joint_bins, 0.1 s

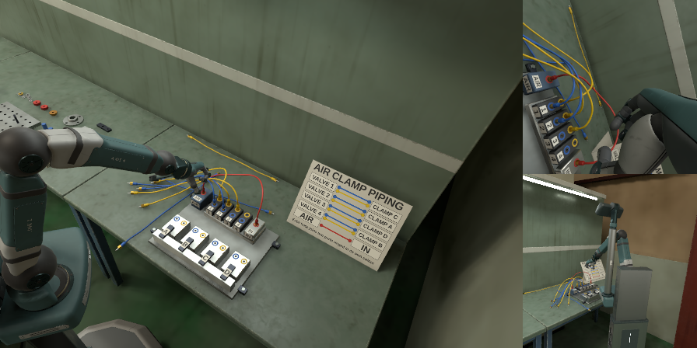R joints -27 12 119 5 -37, 543 238 295, 37 -22 -90, 56 83 2, 16, tips 17 25 106, 17 69 107, 6 43 74. Torso joints 700. Base. Camera 421 -563 1156, 27 66 -70, 95 -30 9

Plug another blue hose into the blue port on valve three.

128 128 128 128 128 42 128 128 128 128 128 128 128 128 128 128 128 128 128
